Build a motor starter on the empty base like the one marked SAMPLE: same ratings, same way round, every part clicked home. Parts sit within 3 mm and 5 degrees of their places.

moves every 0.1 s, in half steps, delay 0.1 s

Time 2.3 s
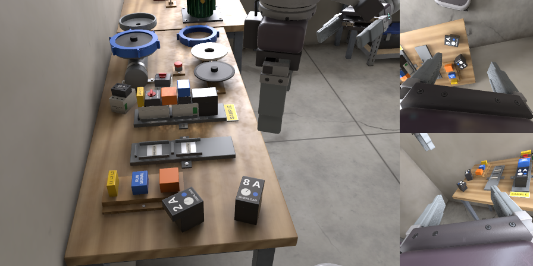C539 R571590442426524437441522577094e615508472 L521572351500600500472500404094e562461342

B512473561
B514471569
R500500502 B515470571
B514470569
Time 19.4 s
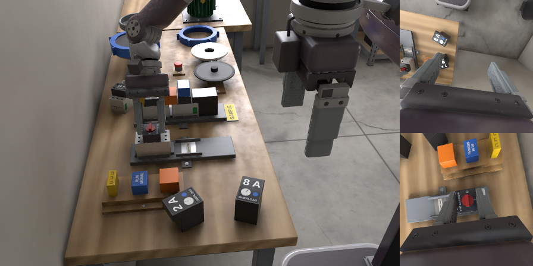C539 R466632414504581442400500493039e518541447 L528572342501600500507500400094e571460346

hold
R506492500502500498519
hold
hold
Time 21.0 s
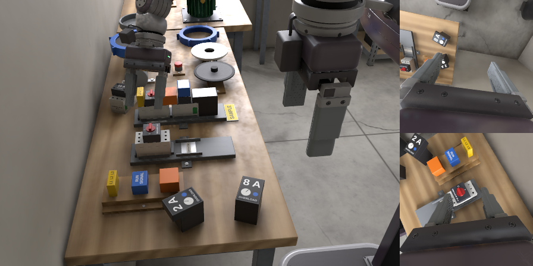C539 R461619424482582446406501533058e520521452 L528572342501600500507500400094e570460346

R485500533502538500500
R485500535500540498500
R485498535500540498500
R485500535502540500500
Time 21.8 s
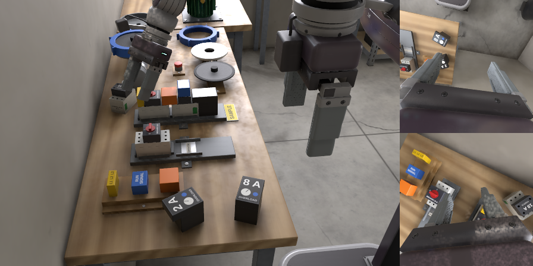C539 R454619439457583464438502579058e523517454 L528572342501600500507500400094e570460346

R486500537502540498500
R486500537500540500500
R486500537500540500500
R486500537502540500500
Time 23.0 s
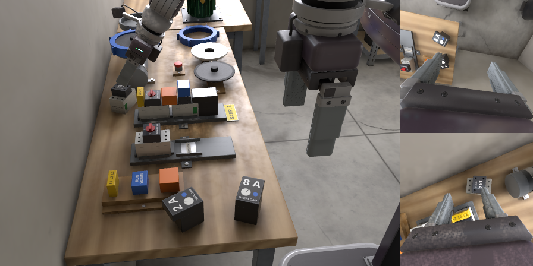C539 R446620464448585510520501598058e519517453 L528572342501600500507500400094e570460346

R495500524500526500500
R497498516500516500500
R500496508502508500500
hold
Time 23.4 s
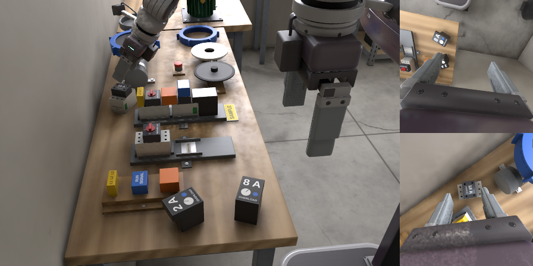C539 R444621468451585519536500593058e518518452 L528572342501600500507500400094e570460346

hold
R490512506
R478526511500500502500
R473546515
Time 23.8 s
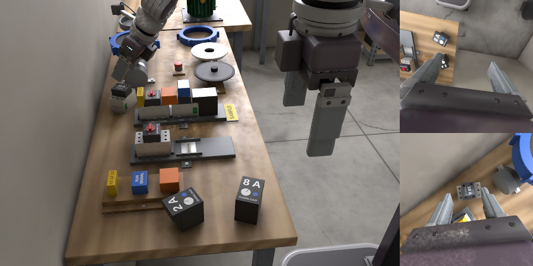C539 R443623469451585520536500593058e517523453 L528572341501600500507500400094e570460346

R473554515
R486550509
R496534502
R500516498
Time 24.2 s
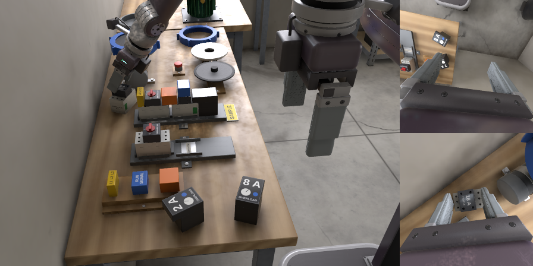C539 R439633471451585519536500593058e517536454 L528572342501600500507500400094e571460346

R502504498
hold
hold
R502498500500500500460
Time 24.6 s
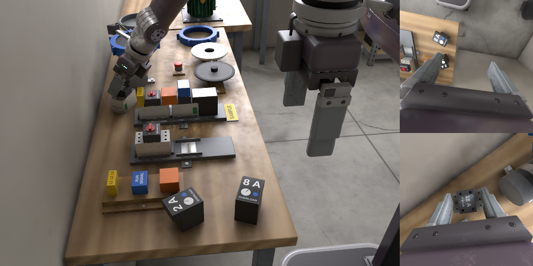C539 R438635471451585519536500593058e517537454 L528572342501600500507500400094e570460346

R502498500500500500460
R504496500500500502460
R504496498500500502490
R504494498500500500490
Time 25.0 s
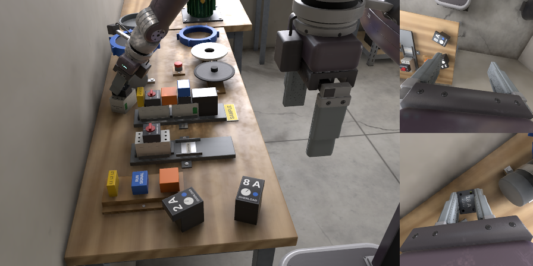C539 R438635471450585519536500593034e517537454 L528572342501600500507500400094e570460346

R504478498500500500490
R502458496500498502500
R503436484502490506500
R505426470504484508500
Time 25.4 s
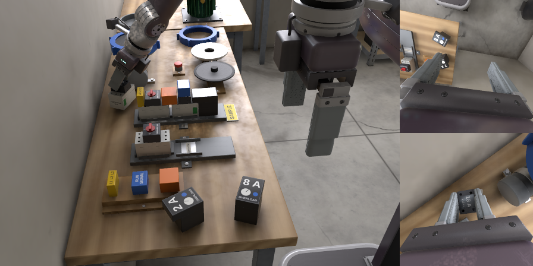C539 R438628470449584518534500594034e517529454 L528572342501600500507500400094e571460346

R504434454504476510500
R506454446504472512500
R512470440502466508500
R513478438500462504500
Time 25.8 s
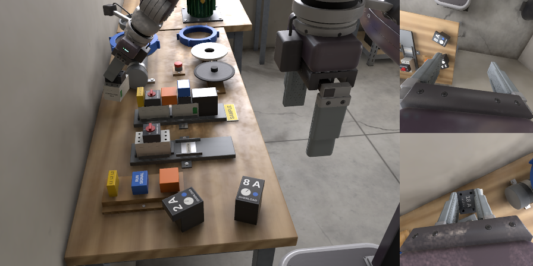C539 R438617460440579509515500599034e522522451 L528572341501600500507500400094e571460346

R513484436500460500500e516496491 Le496502500
R513486436500460500500e512498490
R517486439500460500500e512498492 Le498498500
R516484441500460502500
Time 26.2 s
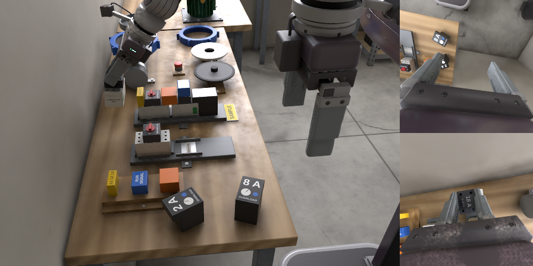C539 R439614447439579491486500599034e525521449 L528572342501600500507500400094e570460346

R520484445500460500500
R522484447500460500500
R526486451500460500500
R528484453500460502500
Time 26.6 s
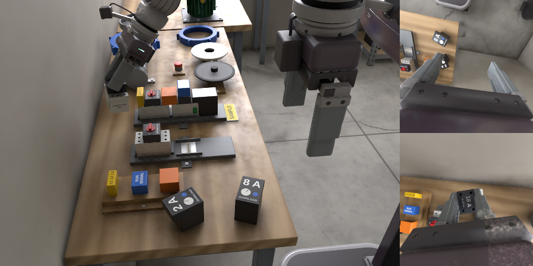C539 R443611436444579475459500591034e527519448 L528572342501600500507500400094e570460346

R534486457500460500500
R538484460500460500500
R542486464500458500500
R543484468500458500500
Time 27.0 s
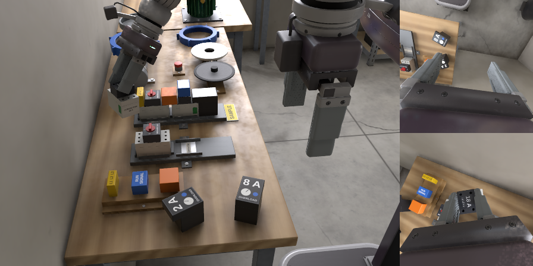C539 R450609428454579460434500575034e529516448 L528572342501600500507500400094e570460346

R547486474500460500500
R551486478498460500500
R555486480498460500500
R557484482500460502500
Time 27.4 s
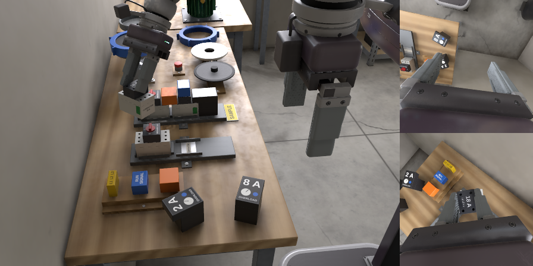C539 R460606423467579448416500554034e530513449 L528572342501600500507500400094e570460346

R561486486500460500500
R563486489500460500500
R564484491498460500500
R568486493498460500500
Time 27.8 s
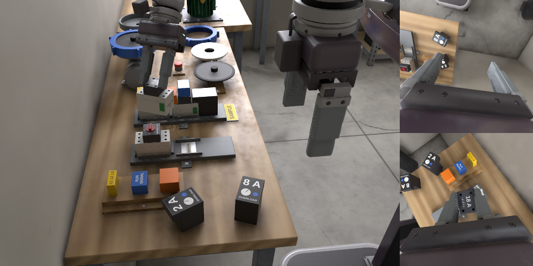C539 R472603420483579441404500528034e532509450 L528572342501600500507500400094e570460346

R568496497500460500500
R566508497500462500500
R556534500508468498500
R544560504516474499500
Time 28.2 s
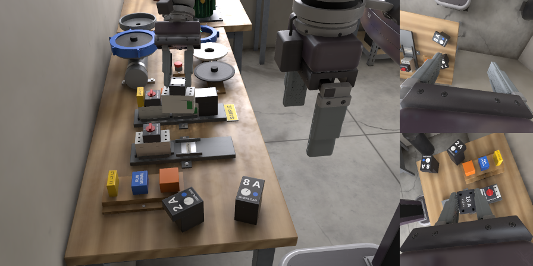C539 R485606420499580441400500501034e533509450 L528572342501600500507500400094e570460346

R528576501516484501500
R516580501510492502500
R508566500
R504548500500500500500
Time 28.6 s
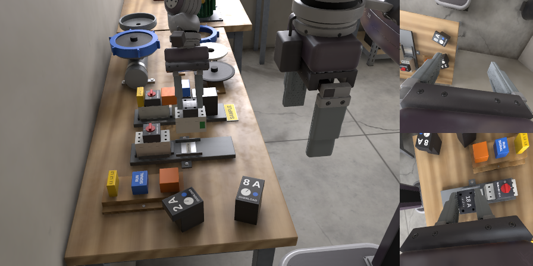C539 R489622420504585447400500493034e531519448 L528572341501600500507500400094e570460346

R502524502
R502506502
hold
hold
R495502484
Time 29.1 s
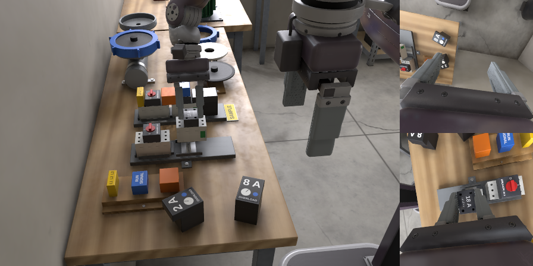C539 R489625420504585447400500493034e530522448 L528572342501600500507500400094e570460346

R489508474500498500500
R491516476
R496522488
R500522496
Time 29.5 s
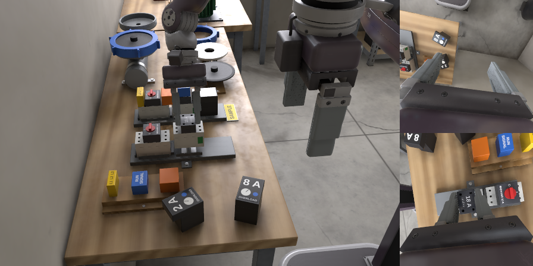C539 R487628416505585447400501492034e528526445 L528572341501600500507500400094e570460346

R502516500
R502508500
hold
hold
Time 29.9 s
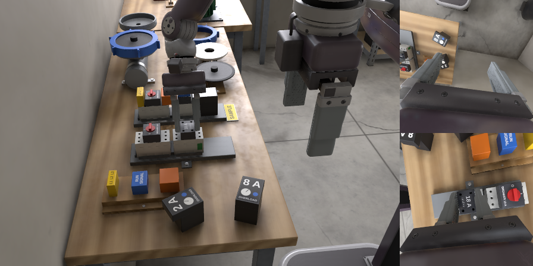C539 R487631416504585447400500492034e528528446 L529572342500600500507500400094e570460346

hold
R502510500
R504518500
R504524500
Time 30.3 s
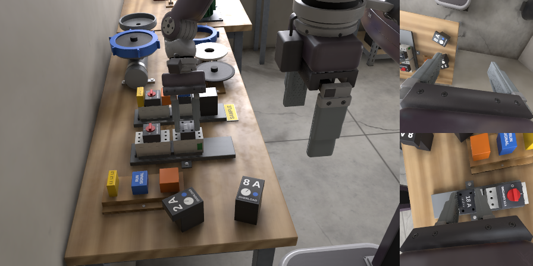C539 R487631416505584447400501492034e528529446 L529572341501600500507500400094e570460346

R504528500
R504530500
R502526500
R502518500
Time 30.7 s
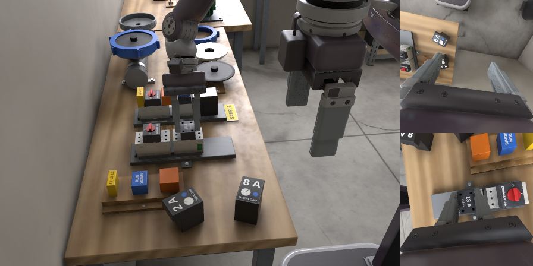C539 R487631416504584446400500492034e527530446 L529572341500600500507500400094e570460346

R504506500
R504498500
R502492500
R502490500
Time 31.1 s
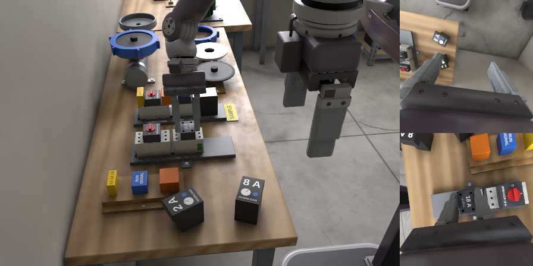C539 R487631416504584446400500492034e528528446 L528573342501600500507500400094e570461346

hold
hold
hold
R502492500502500500531
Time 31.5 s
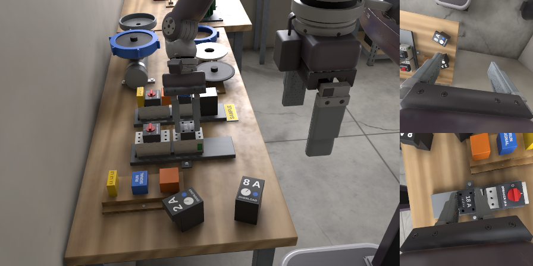C539 R487631416504585447400500492034e528528446 L528572342501600500507500400094e570460346

hold
hold
hold
R504498500
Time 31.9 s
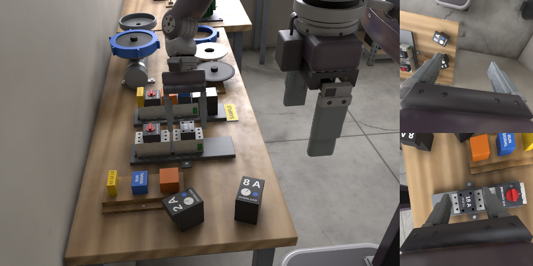C539 R487630416504585447400500492065e528527445 L529572341501600500507500400094e570460346

R502482498
R500462496500504500500
R492450492500512500500
R485448485498522500500
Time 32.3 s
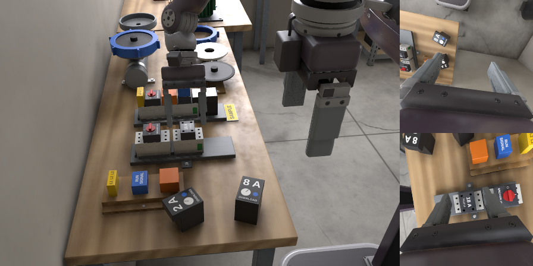C539 R486624415502585447400500496065e529521445 L528572342501600500507500400094e570460346

R477462477498530500500
R473482473498536500500e513486483
R471496473498540500500e511498480
R473502473498540502500e511500478
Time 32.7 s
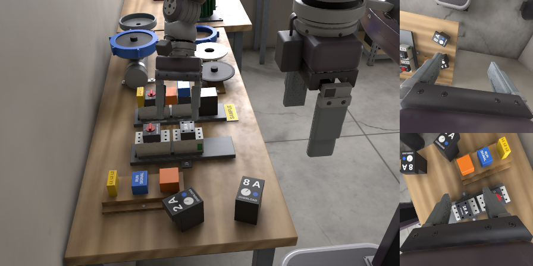C539 R480619410488584448402500521065e531517442 L528572341501600500507500400094e571461346

R475502473500540502500e509500476
R479504473500540502500e511502474
R483504473498540502500e515504475 Le498502500
R487502473498540502500e517506475 Le496500500
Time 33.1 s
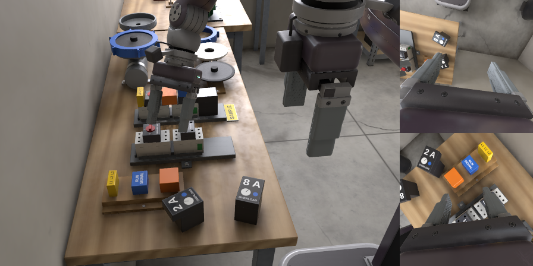C539 R475621404473584453413499549065e534517437 L528572341501600500507500400094e571461346

R489504476498540502500
R493504476498538502500
R497504474498538502500
R501502474498540500500
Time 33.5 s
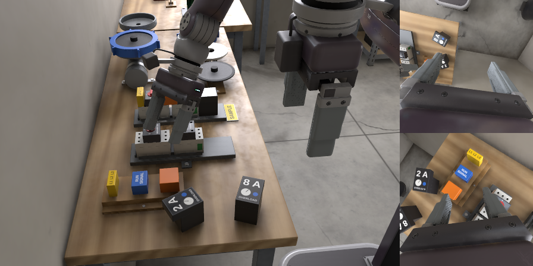C539 R473622399460583462430499571065e538519431 L528572341501600500507500400094e570461346

R507504476500540500500
R509504476500540502500
R513504475498538502500
R517502475498538502500
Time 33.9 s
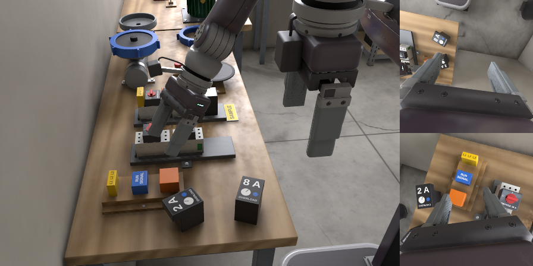C539 R475623394450583474453499588065e546522425 L528572341501600500507500400094e570461346

R521504477498540500500
R523504477498540500500
R523506477498538500500e523516471
R523506479500534500500
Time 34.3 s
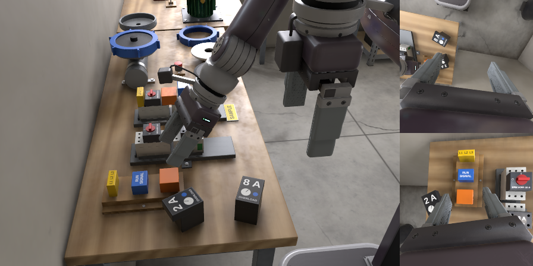C539 R479624389445582489481500598065e553527419 L528572341501600500507500400094e570461346

R517502485500524502500
R514502491500516500500
R508500496500508500500
hold
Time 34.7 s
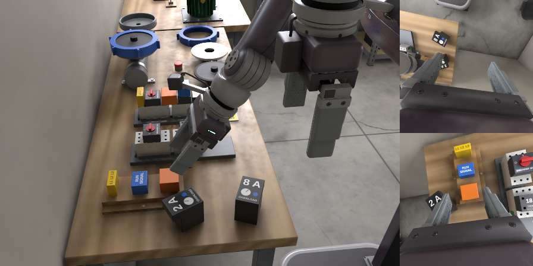C539 R482625386443582497494500600065e555528416 L528572341501600500507500400094e570460346

hold
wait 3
R500498502
hold
R502498502
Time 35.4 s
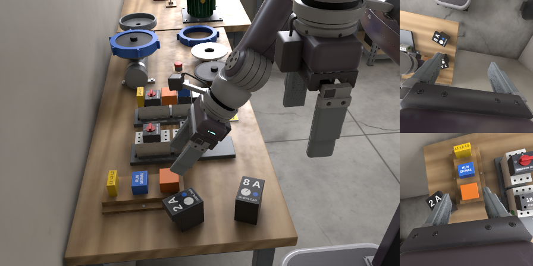C539 R481625386443582497494500600065e555528416 L528572341501600500507500400094e570460346

hold
hold
R490510504e482504495
R478526505e470518493 Le496500500
R472546507
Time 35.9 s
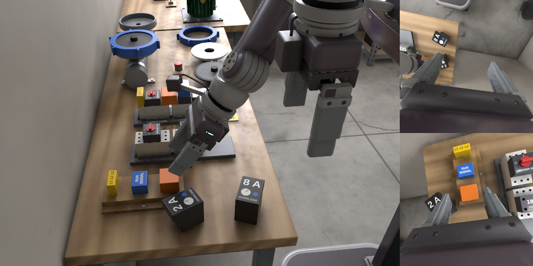C539 R479628387443582497494499600065e552529415 L528572341500600500507500400094e570460346

R476554505
R488548504
R498534502e488528498
R502516502e492512498
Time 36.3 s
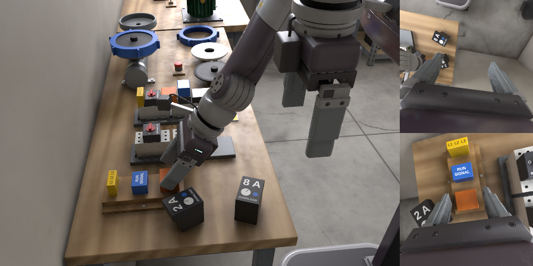C539 R476638387443582497494500600065e548538414 L528572341501600500507500400094e570460346

Re496504502
hold
hold
R502500500500498500460
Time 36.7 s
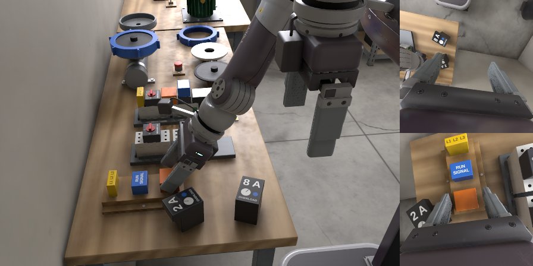C539 R476638388443582497494500600065e548539414 L528572341501600500507500400094e570460346

R502500500500498500460
R502498502500500500460
R502498502500500500490
R502496502500500500490
R502482502498500500490
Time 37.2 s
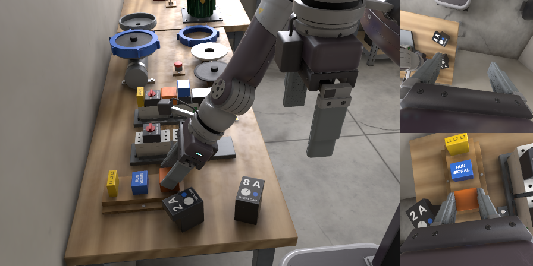C539 R476638387443582496493499600044e548539414 L528572341501600500507500400094e570460346

R502462504
R502438512
R501424528
R500426554
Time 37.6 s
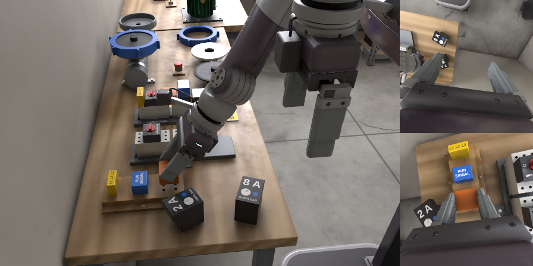C539 R476629389443582495493501600044e549528416 L528572341501600500507500400094e570460346

R501436580502500500500
R502452596
R502468600e508462554
R502488590e502480546 Le498498500
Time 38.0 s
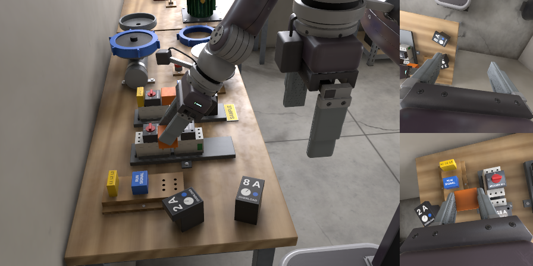C539 R476618405443582495493500600044e552517427 L528572341501600500507500400094e570460346

R503502570e501496536
R502518542502500500500
R501520516
R502516504
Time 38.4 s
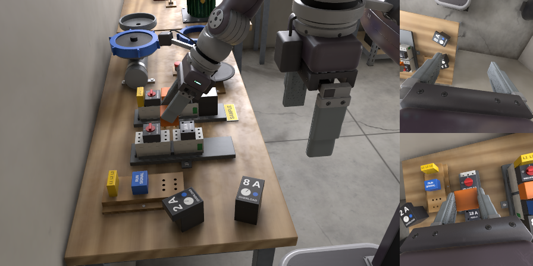C539 R476619417443582496492500600044e552519432 L528572342501600500507500400094e570460346

hold
hold
hold
R502514502
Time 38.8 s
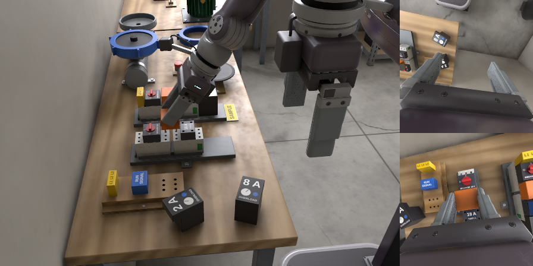C539 R476621417443582496492500600044e552520432 L528572341501600500507500400094e570460346

R500528504
R500534504
R500530502
R502526502
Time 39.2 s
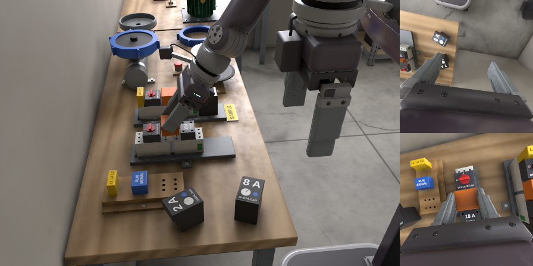C539 R475627418443582496493500600044e551526432 L528572341501600500507500400094e570460346

R504520502500500500500
R504510500
hold
hold
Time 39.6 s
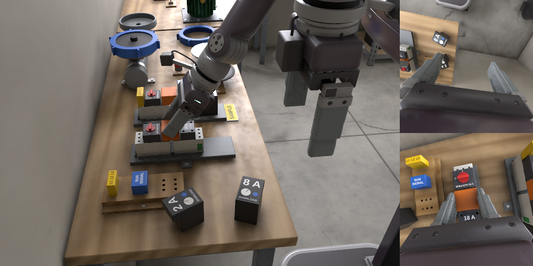C539 R475629418442582496493499600044e551528432 L529572341500600500507500400094e570460346

hold
R504512500
R504520500e492512498
R504526502
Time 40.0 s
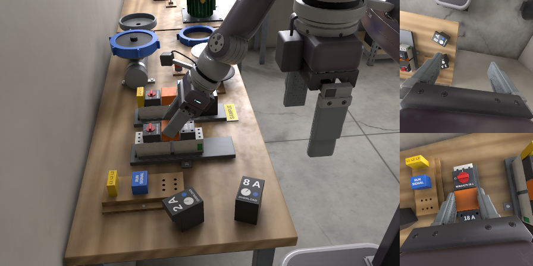C539 R475629418442581496493500600044e551529432 L529572341500600500507500400094e570460346

R504530502
R504530502
R504528502
R504518502
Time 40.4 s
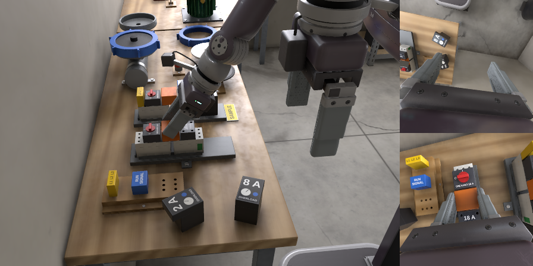C539 R475629418441581496492499600044e551529431 L529572341500600500507500400094e570460346

R504508502
R504500502
R504494502
R504492502
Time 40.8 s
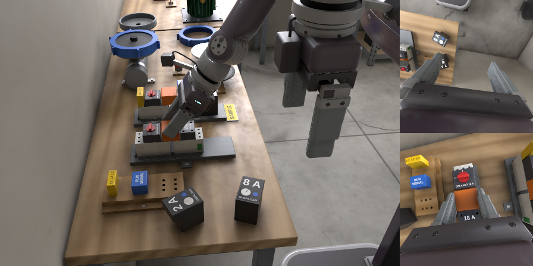C539 R475629418442581496492499600044e551528432 L528573341501600500507500400094e570461346

hold
hold
hold
R504492502500500498521
hold
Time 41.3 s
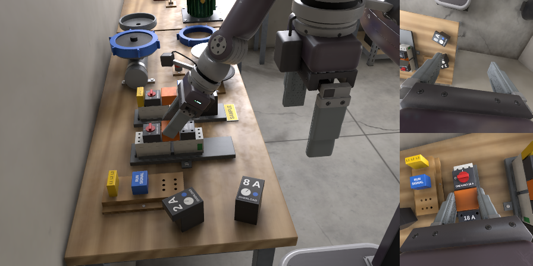C539 R475629418442581496492499600064e551527431 L528572341501600500507500400094e570460346

hold
hold
R502492500e488486498 Le498502502
R500476498e486468495 Le500502502
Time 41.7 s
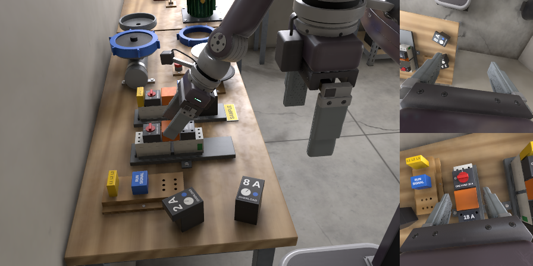C539 R475628418443582496492500600065e550526431 L528572341501600500507500400094e570460346

R493458486
R479446465
R464450444500502502500
R451470426498502504500
